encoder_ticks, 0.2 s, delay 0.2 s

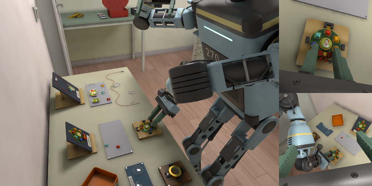R joints 91 48 -22 141 -85 83 31, 350 -124 1253, 43 73 -53, 85 -52 -2, 110. L joints 109 2 -126 120 37 -88 -43, 387 11 846, 65 2 -76, 4 -100 1, 27. Torso joints 456. Camera 625 614 1429, -24 -79 -56, -96 29 0
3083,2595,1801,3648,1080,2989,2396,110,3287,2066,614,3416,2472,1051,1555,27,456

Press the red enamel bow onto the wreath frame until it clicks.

3083,2595,1801,3648,1080,2989,2396,110,3279,2061,613,3406,2471,1048,1559,0,456
